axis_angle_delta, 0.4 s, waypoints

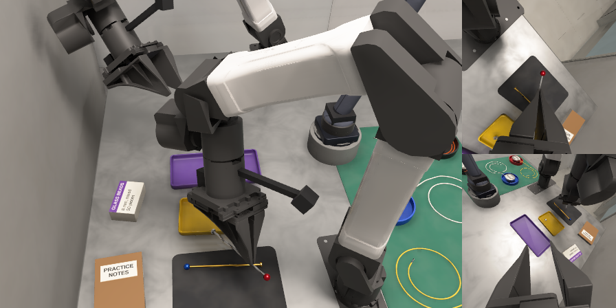R 304 -42 159, -41 65 -64, 58 73 36, 40. L 223 266 84, 1 42 -91, 84 49 23, 2. Camera 303 583 635, -11 -68 -72, -99 16 0

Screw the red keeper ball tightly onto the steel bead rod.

right position: 0.0 0.0 0.0; rotation: -0.56 0.66 -0.51 0.1
left position: 0.3 0.3 -0.7; rotation: -0.26 0.00 0.97 15.8; gripper: 0.0
